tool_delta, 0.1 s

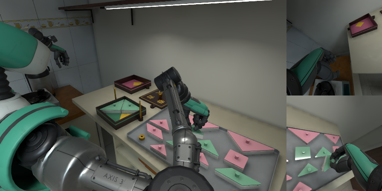R 168 379 486, 0 100 -1, 99 0 12, 4, tips 15 36 125, 25 57 126, 6 54 125, -10 41 58, -22 41 53. L -512 284 1012, 1 100 0, -39 1 -92, 36, tips 15 -22 125, 21 -72 126, 4 -73 125, -12 -73 122, -27 -75 109. Base. Camera 529, -1 46 89, 100 3 0

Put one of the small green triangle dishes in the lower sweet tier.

R574486472500500475496t501508498i498495498m500497499r500500499l501499501 L499500500500500500501t500500500m500500500r500500500l500500500 B500500500
